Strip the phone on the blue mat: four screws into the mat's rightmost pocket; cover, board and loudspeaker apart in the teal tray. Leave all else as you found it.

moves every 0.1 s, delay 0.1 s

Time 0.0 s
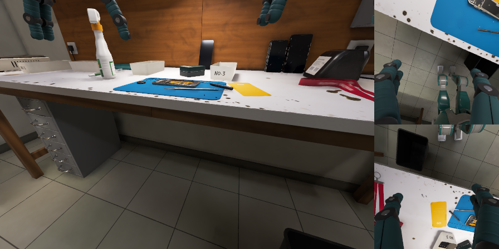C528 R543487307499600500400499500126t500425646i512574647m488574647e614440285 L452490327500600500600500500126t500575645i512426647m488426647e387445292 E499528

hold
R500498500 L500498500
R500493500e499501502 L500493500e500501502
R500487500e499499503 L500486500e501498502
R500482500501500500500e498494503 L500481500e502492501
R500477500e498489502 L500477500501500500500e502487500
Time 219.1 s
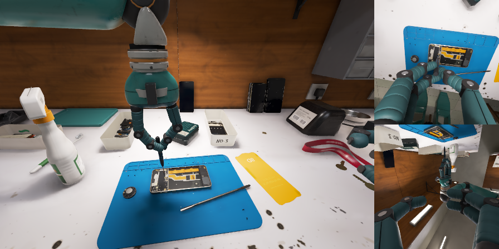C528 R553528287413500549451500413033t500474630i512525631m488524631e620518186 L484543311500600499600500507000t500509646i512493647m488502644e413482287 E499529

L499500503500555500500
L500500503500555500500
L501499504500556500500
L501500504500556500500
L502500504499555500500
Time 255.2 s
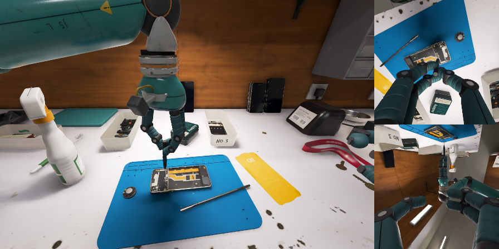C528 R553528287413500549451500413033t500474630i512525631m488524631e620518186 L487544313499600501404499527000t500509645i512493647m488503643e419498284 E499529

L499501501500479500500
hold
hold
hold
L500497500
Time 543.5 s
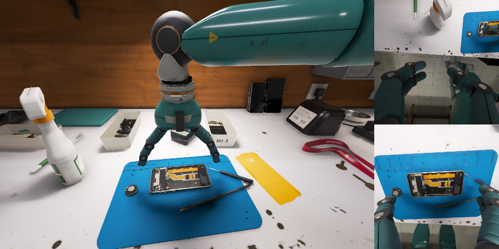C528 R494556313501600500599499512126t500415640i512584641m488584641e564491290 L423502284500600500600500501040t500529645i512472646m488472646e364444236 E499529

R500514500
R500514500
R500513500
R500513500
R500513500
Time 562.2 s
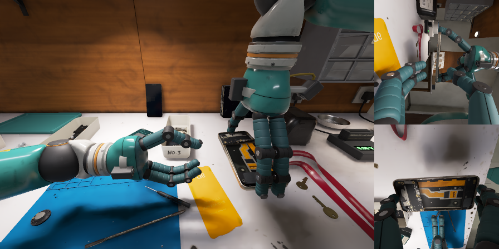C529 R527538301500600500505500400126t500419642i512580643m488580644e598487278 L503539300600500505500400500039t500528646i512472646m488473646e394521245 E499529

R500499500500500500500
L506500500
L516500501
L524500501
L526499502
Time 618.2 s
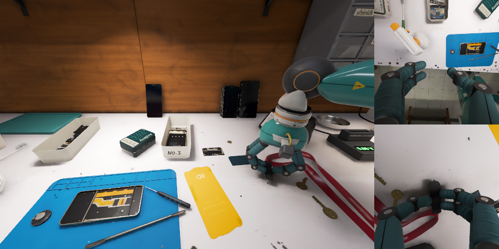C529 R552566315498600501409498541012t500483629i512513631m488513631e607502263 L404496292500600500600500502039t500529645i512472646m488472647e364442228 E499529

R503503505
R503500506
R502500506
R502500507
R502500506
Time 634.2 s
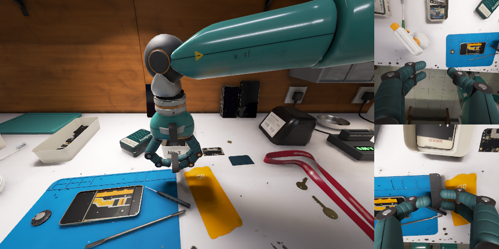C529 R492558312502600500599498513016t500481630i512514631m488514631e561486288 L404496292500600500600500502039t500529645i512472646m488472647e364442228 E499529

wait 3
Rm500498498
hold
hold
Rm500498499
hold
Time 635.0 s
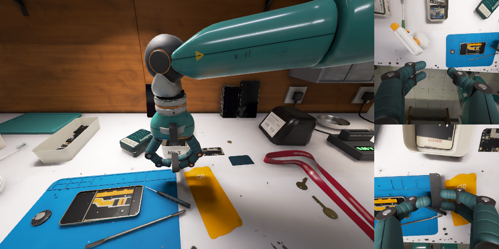C529 R492558312502600500599498512016t500481630i512514631m488514630e561486288 L404496292500600500600500502039t500529645i512472646m488472647e364442228 E499529

hold
hold
hold
hold
hold
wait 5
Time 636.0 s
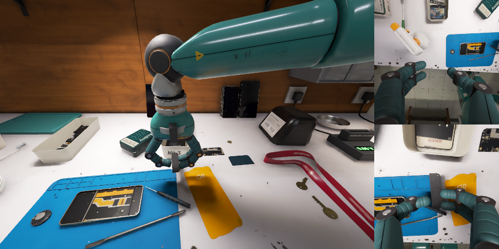C529 R492558312502600500599498512016t500481630i512514631m488514630e561486288 L404496292500600500600500502039t500529645i512472646m488472647e364442228 E499529

hold
hold
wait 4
Rm500498500
hold
hold
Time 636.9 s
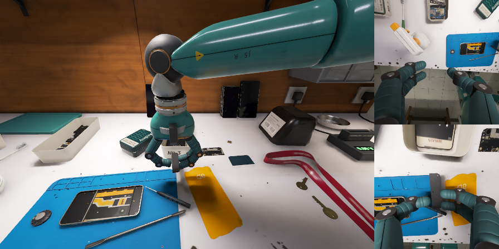C529 R492558312502600500599498512016t500481630i512514631m488514631e561486288 L404496292500600500600500502039t500529645i512472646m488472647e364442228 E499529

Rm500498499
hold
hold
hold
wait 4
R496506503
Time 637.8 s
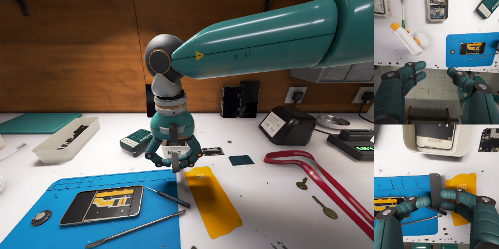C529 R492558312502600500599498512016t500481630i512514631m488514631e561486288 L404496292500600500600500502039t500529645i512472646m488472647e364442228 E499529

R491512505
R489515506
R489514506
R490514506
R490513506
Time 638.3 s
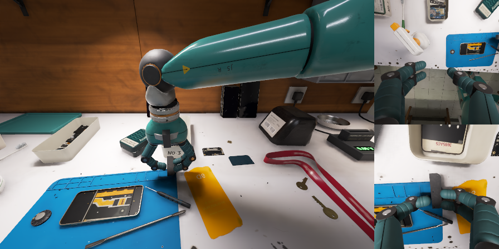C529 R488564315502600500599498512016t500481630i512514631m488514631e555489287 L404496292500600500600500502039t500529645i512472646m488472647e364442228 E499529

R494508504
hold
hold
R500500500
hold
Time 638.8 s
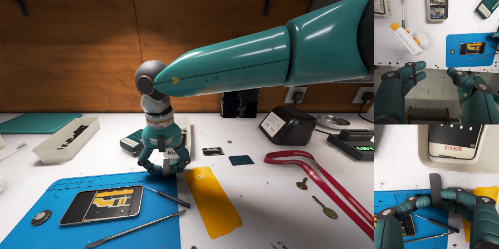C529 R486567316502600500599498512016t500481630i512514631m488514631e551491286 L404496292500600500600500502039t500529645i512472646m488472647e364442228 E499529

hold
R499501500
R499503500
R499504500
R500503500
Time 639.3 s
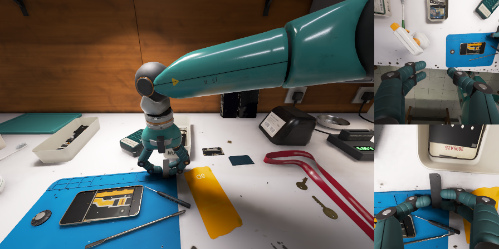C529 R485568316502600500599498512016t500481630i512514631m488514631e550491286 L404496292500600500600500502039t500529645i512472646m488472647e364442228 E499529

R500502500
hold
hold
Rt500502500i500498500m500498500
Rm500499500
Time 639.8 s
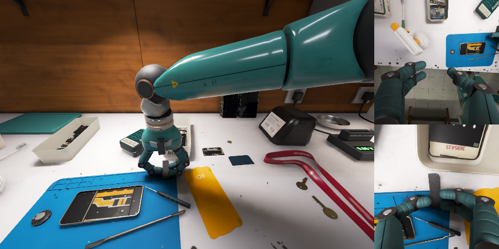C529 R485569316502600500599498512013t500483629i512513630m488513630e550491286 L404496292500600500600500502039t500529645i512472646m488472647e364442228 E499529

Rt500501500i500499500
Rt500499500i500501500m500501500
Rt500498500i500502500m500502500
Rt500496500i500504500m500504500
Rt500494500i500508500m500508500
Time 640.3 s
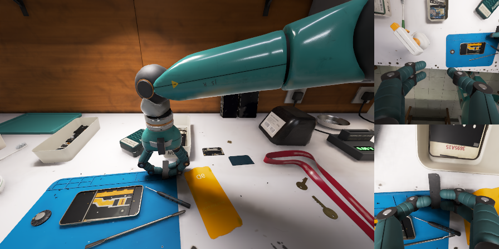C529 R485569316502600500599498512015t500482629i512514631m488514631e550491286 L404496292500600500600500502039t500529645i512472646m488472647e364442228 E499529

Rt500496500
hold
Rt500499500i500503500m500503500
hold
hold
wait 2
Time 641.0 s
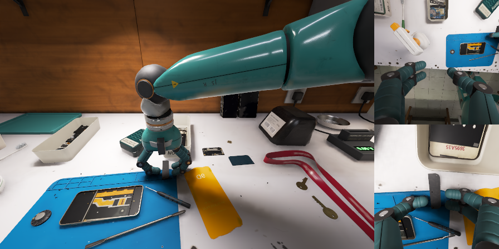C529 R485569316502600500599498512028t500477629i512522631m488522631e550491286 L404496292500600500600500502039t500529645i512472646m488472647e364442228 E499529

R500500502
R499500505
R499499507
R499499507
R499500505
hold
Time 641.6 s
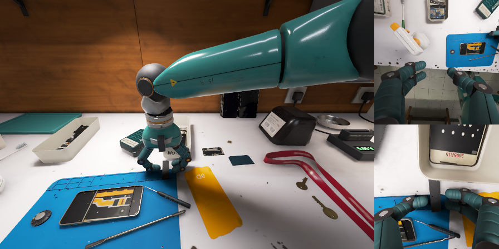C529 R485569319502600500599498512028t500477629i512522631m488522631e548491286 L404496292500600500600500502039t500529645i512472646m488472647e364442228 E499529

hold
Rt500503500i500498500m500498500
Rt500506500i500495500m500495500
hold
Rt500504500i500495500m500495500
Rt500502500i500495500m500495500
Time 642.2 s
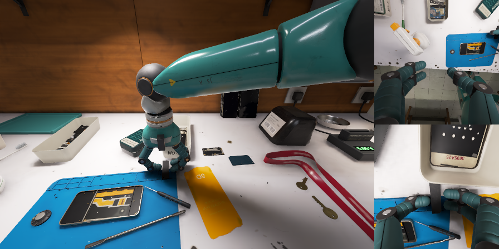C529 R485569319502600500599498512020t500481629i512519631m488519631e548491286 L404496292500600500600500502039t500529645i512472646m488472647e364442228 E499529

Rt500502500i500495500m500495500
Rt500503500i500495500m500495500
Rt500503500i500495500m500495500
Rt500499500i500499500m500499500
Rt500501498i500498498m500498498
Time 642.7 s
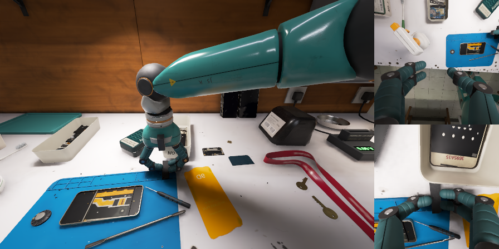C529 R485569319502600500599498512012t500484630i512513631m488513631e548491286 L404496292500600500600500502039t500529645i512472646m488472647e364442228 E499529

Rt500502498
Rt500504498i500498499m500498499
hold
hold
R500497500i500497499m500497499
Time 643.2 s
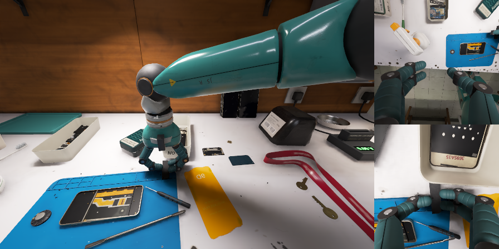C529 R485569319502600500599498512012t500483630i512513631m488513631e548491286 L404496292500600500600500502039t500529645i512472646m488472647e364442228 E499529

R501494499
R506493496
R512493492
R515493490
R514493490
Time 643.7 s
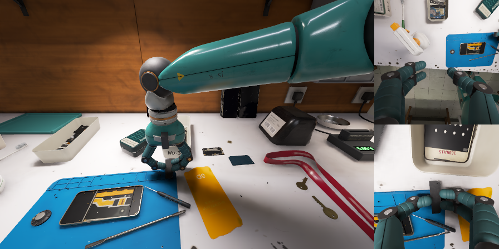C529 R488565317502600501599498512012t500484630i512513631m488513631e553490287 L404496292500600500600499502039t500529645i512472646m488472647e364442228 E499529

R514493490
R513493491
R508496494
hold
R500500500499500500500
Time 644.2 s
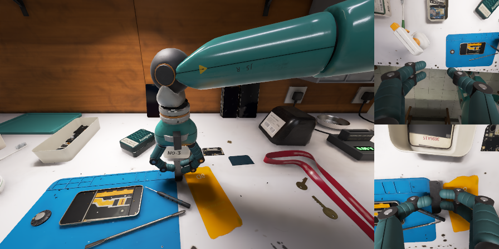C529 R494563313502600501599498512012t500484630i512513631m488513631e562488288 L404496292500600500600500502039t500529645i512472646m488472647e364442228 E499529

hold
hold
R514497498
R529494496
R541495494
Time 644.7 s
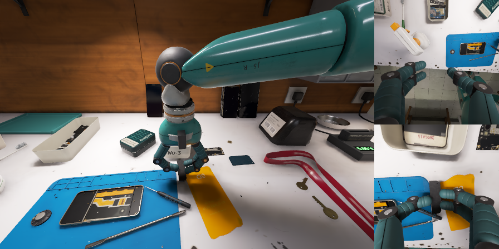C529 R498562312502600500599498512012t500484630i512513631m488513631e564488288 L404497292501600500600499502039t500529645i512472646m488472647e364442228 E499529

R548498493
R553500492
R555501491
R557503491
R557504492
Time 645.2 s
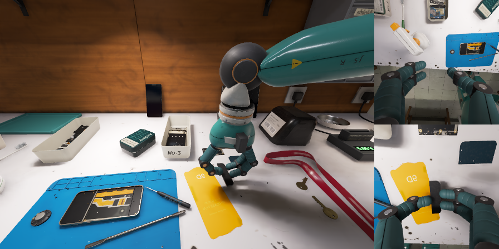C529 R525561308502600500599498512012t500484630i512513631m488513631e590485282 L404496292501600500600499502039t500529645i512472646m488472647e364442228 E499529

R553505492
R549506493
R543508494500500499500
R534509495
R520506497
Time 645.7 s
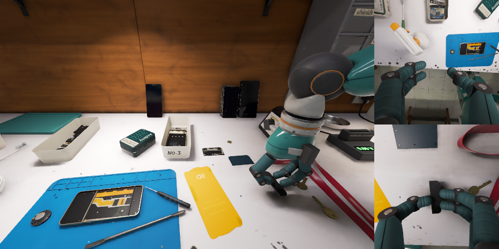C529 R552564305502600501599498512012t500484630i512513631m488513631e611481270 L404496292501600500600499502039t500529645i512472646m488472647e364442228 E499529

hold
hold
hold
R497505504
R496510508
